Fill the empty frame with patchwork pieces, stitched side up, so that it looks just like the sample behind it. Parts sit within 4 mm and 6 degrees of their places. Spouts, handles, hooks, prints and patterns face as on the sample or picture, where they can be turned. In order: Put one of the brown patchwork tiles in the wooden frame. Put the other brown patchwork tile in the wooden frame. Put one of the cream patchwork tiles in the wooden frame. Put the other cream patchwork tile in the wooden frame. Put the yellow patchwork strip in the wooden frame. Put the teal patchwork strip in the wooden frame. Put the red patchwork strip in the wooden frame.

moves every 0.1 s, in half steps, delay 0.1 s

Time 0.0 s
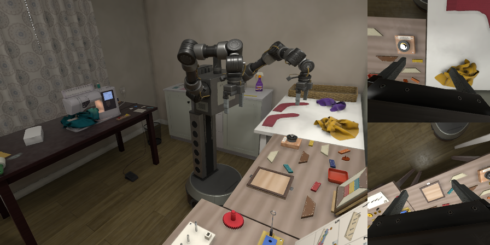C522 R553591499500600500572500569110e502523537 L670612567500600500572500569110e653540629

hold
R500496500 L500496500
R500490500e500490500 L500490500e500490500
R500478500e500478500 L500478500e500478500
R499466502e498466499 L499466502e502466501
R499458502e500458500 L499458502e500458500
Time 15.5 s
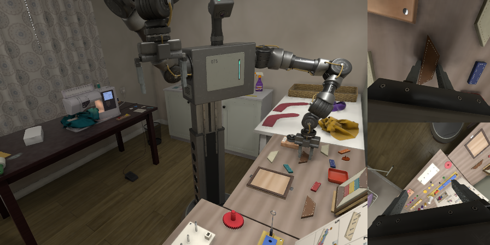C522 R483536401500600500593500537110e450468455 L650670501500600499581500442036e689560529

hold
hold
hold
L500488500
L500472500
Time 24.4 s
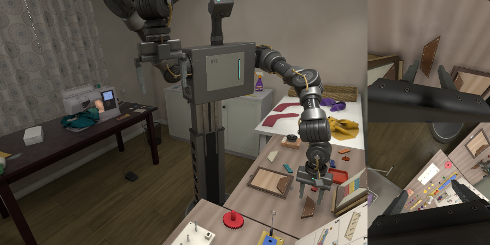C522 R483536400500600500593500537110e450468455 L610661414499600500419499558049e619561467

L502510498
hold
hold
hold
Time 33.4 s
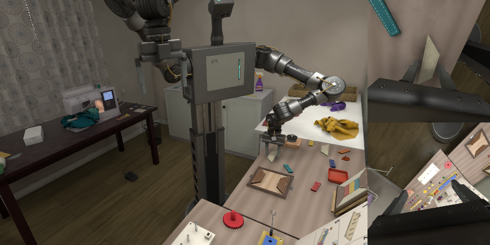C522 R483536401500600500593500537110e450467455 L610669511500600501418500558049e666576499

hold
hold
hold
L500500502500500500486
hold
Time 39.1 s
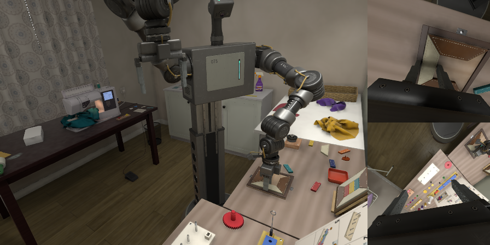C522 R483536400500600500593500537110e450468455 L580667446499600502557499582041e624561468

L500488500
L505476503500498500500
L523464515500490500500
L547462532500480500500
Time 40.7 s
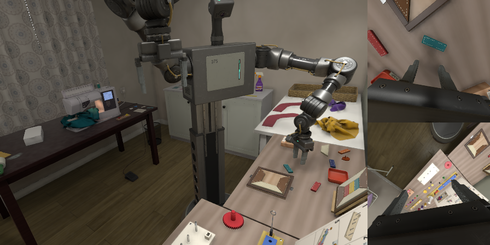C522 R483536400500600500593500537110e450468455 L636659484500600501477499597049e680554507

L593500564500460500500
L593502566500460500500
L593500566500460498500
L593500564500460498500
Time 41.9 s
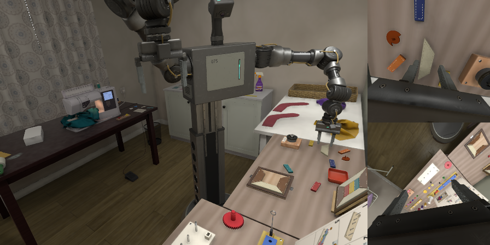C522 R483536401500600500593500537110e450468455 L686661519499600500416500555049e696548562

L506516501
hold
L498502500
hold
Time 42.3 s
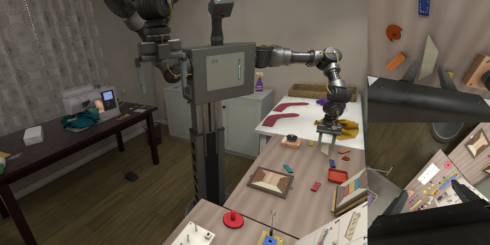C522 R483536400500600500593500537110e450468455 L687663519500600500416500555049e696549561

hold
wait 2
L500512500
L500524500
L500528500500498498500
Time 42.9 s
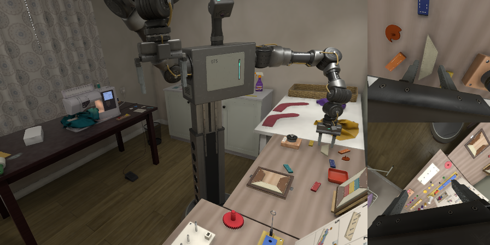C522 R483536401500600500593500537110e450468455 L686665519500600500416500555049e696551560

L500524498
L500518500500500500500
L500510500
L500504502
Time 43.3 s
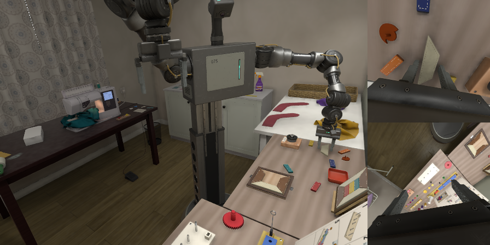C522 R483536400500600500593500537110e450468455 L686669519500600500416500554049e696553558

L500502500
hold
hold
L500500500500500500486
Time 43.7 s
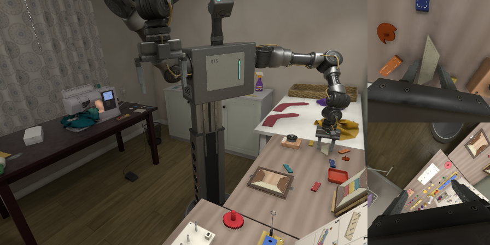C522 R483536401500600500593500537110e450468455 L687670519500600500416500554049e696553558

hold
hold
hold
L500498500
L500488500
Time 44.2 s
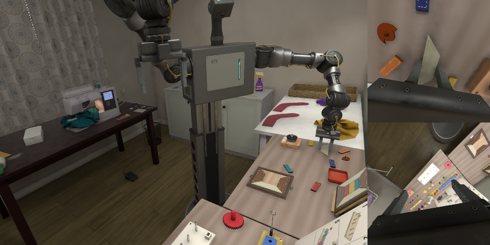C522 R483536401500600500593500537110e450468455 L687670519500600500416500554036e696553558

L500472500
L496448499500498500500
L489428494500494500500
L465424481500484500500
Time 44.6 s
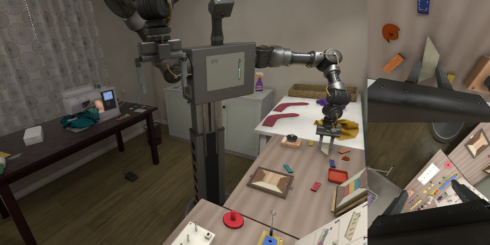C522 R483536400500600500593500537110e450468455 L686662518500600500416500554036e696549562

L439436467500472500500
L421460455500464500500
L414478450500460500500
L414494452502458500500e496506411
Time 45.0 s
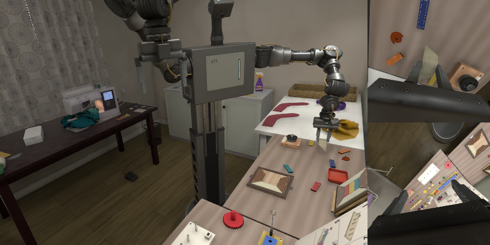C522 R483536401500600500593500537110e450468455 L674651512500600499407501536036e696547555

L414498452502458500500e491510404
L414500452500458500500e485514403
L414500452500458500500
L414500452500458500500
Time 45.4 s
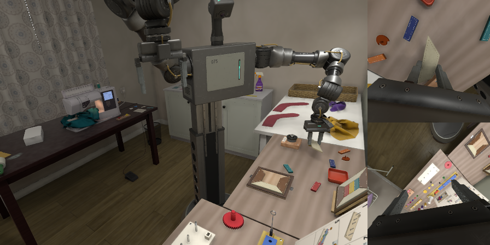C522 R483536400500600500593500537110e450467455 L657651502500600500400500508036e693550536

L414500452500458502500
L414500452500458502500
L414500452500458500500
L416500452500458500500e443512399
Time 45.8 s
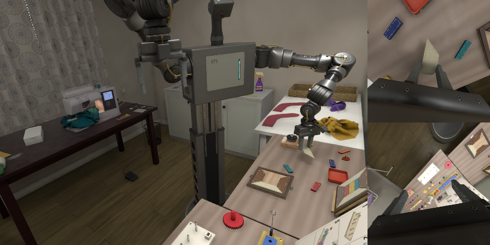C522 R483536400500600500593500537110e450468455 L640651492500600500402500479036e685554516

L413500454500458500500
L414500452500458500500
L414500452500458500500
L416500452500458500500e428508420
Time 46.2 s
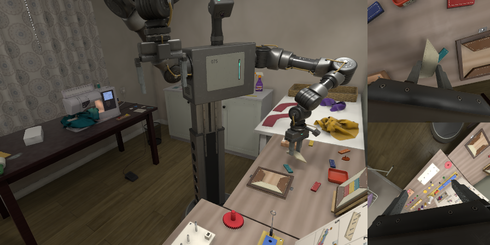C522 R483536400500600500593500537110e450468455 L622651483500600500412500452036e673557498

L413498454500458500500e419490416
L415498454500460500500e421488425
L419500455500462500500e423498437
L430504461500466500500e434508454
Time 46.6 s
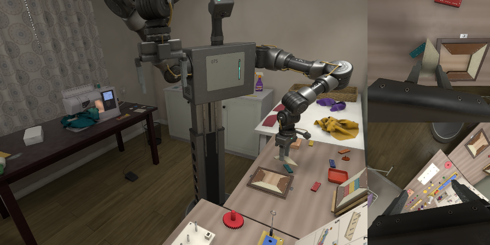C522 R483536400500600500593500537110e450468455 L605651473500600500429500429036e657556483

L445508468500472500500
L467516481500484502500
L486520491500492502500
L496516499
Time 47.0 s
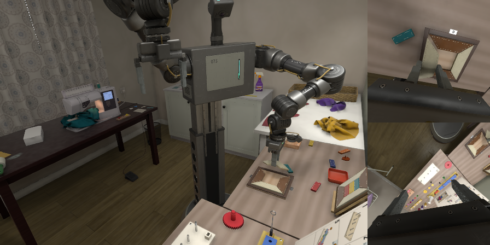C522 R483536400500600500593500537110e450468455 L595653468500600501442500419036e649559478

L500508500
hold
L500500500
hold
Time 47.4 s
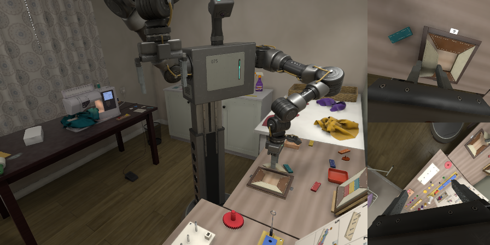C522 R483536401500600500593500537110e450468455 L595655467500600501442500418036e649560479

hold
hold
L502508500496500497500
L502518500495500495500
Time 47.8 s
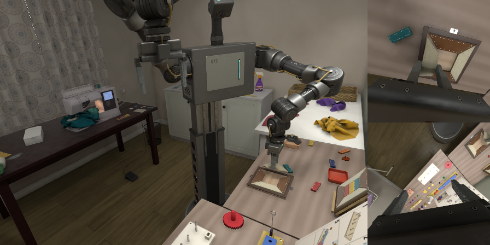C522 R483536400500600500593500537110e450468455 L595655467500600500442500418036e649560478

L500528500
L500536500
L502538500
L502536502
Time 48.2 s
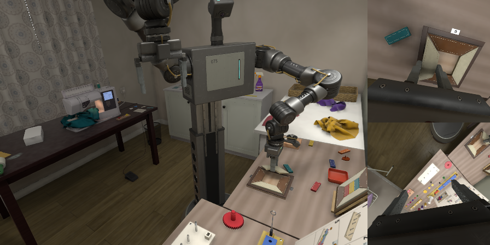C522 R483536400500600500593500537110e450468455 L595661467502600498442500418036e647565479

L502528502
L502520502
L502512500
L500506500500500500505
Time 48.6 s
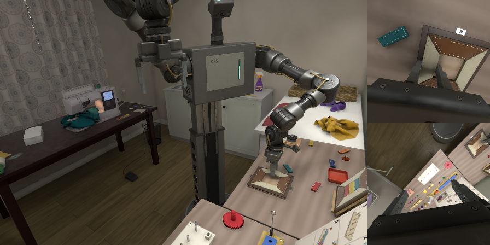C522 R483536401500600500593500537110e450468455 L596666468502600498442500418036e647568480

hold
hold
L500500500
L500498500
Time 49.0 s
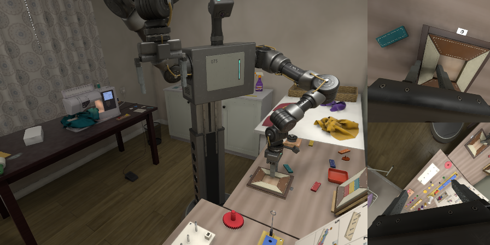C522 R483536400500600500593500537110e450468455 L596667468502600498442500418041e647568480

L500488500
L503476505500502500500
L523464519500512500500
L543464537500524500500
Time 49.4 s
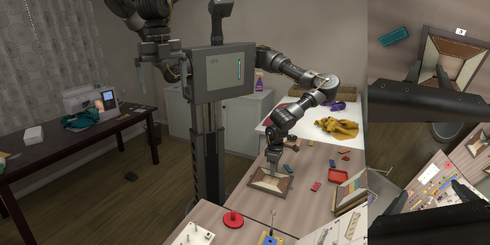C522 R483536400500600500593500537110e450468455 L596663468502600498441500419041e649566480

L565474554500534500500e565468534
L574490566502538500493
L582498570502542500500
L580500569502542500500
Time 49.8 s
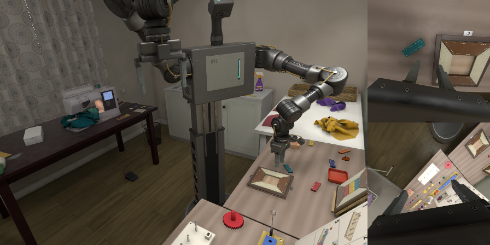C522 R483536401500600500593500537110e450468455 L609659479501600498424500435034e663561489

L578500569502542500500
L578500569502542498500
L580500569500544498500
L580500569500542500500e568484599
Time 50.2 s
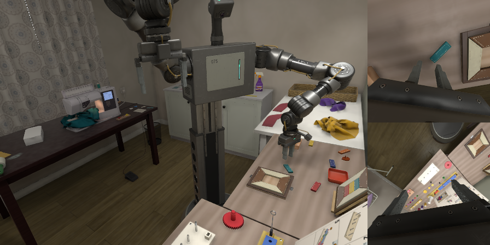C522 R483536400500600500593500537110e450468455 L625659493501600499408501460034e678559506

L579502571502542500500e566482607
L580500569502542500500e559480614
L578500567502544500500e552486625
L578500567500544500500e543494639
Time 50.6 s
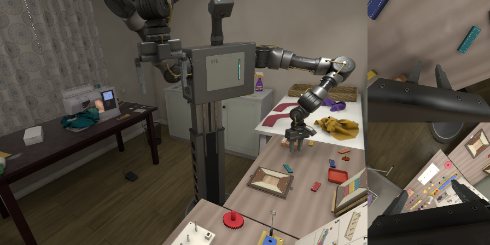C522 R483536401500600500593500537110e450468455 L641659507501600499401501488034e690556529

L578500569500544500500e533486637
L580500569500542500500
L580500567500542500500
L580500569502544500500
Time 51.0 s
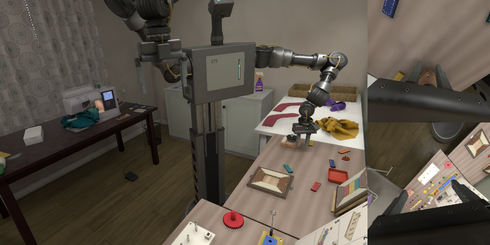C522 R483536401500600500593500537110e450467455 L657659520500600499402500518034e696552556

L578498569500544500500
L576500567500542500500
L568504559500536500500
L552508545500530500500
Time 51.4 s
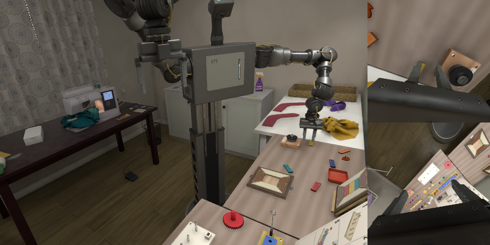C522 R483536401500600500593500537110e450467455 L672659534500600500411500545034e694547576

L533514527500520500500
L518520514500510500500
L507516504
L500510502
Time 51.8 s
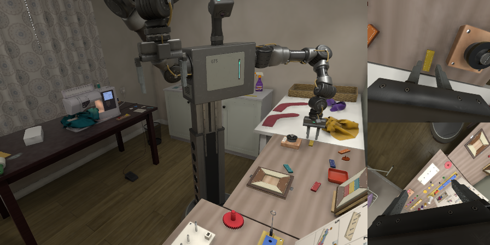C522 R483536401500600500593500537110e450467455 L679662539500600500417500556034e694547579

hold
hold
L500500500
hold
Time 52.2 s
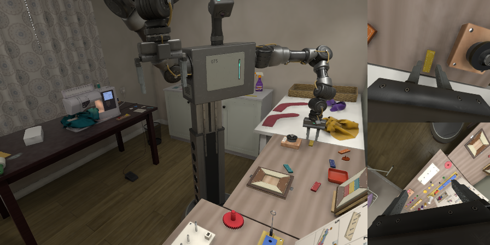C522 R483536401500600500593500537110e450467455 L679663539500600500417500556034e694547579

hold
L500510498
L500522498500502500500
L500528500
L500526500
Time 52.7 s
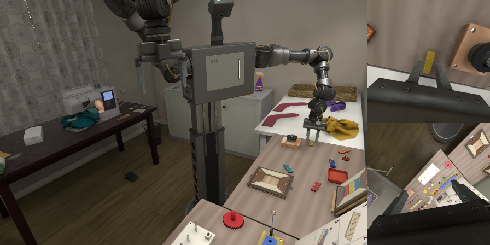C522 R483536401500600500593500537110e450467455 L679666539500600500417500556034e694549576

L500518500
L500510500
hold
hold
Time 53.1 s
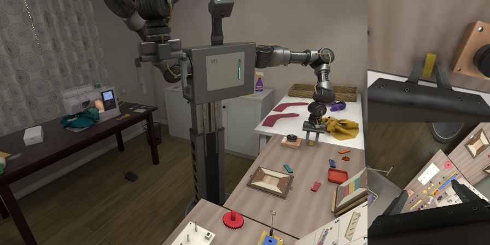C522 R483536401500600500593500537110e450467455 L679669539500600500417500556034e694550575

hold
L500500500500500500487
hold
hold
hold
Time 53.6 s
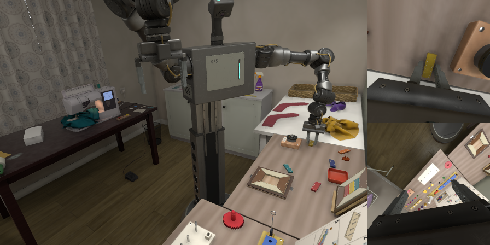C522 R483536401500600500593500537110e450467455 L679669539500600500417500556022e694550575

L498494500
L498482498
L490464490
L474446476
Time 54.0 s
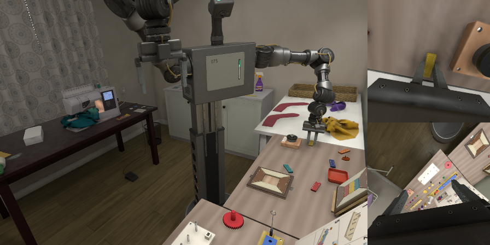C522 R483536401500600500593500537110e450467455 L679667539500600500417500556022e694549576

L453442458
L431450439
L417468424
L411482417
